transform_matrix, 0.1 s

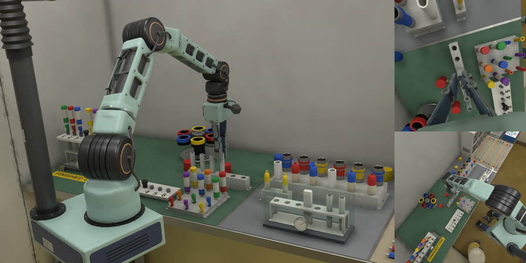R 574 185 980, 0 -1 -100, -96 -29 1, 15. Base. Camera -589 -1055 1640, 62 72 -32, 74 -67 -7
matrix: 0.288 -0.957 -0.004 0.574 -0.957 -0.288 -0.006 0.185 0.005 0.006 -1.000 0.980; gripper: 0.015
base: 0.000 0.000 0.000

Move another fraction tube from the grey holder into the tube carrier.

matrix: 0.288 -0.958 -0.005 0.574 -0.958 -0.288 -0.006 0.185 0.005 0.006 -1.000 1.017; gripper: 0.013
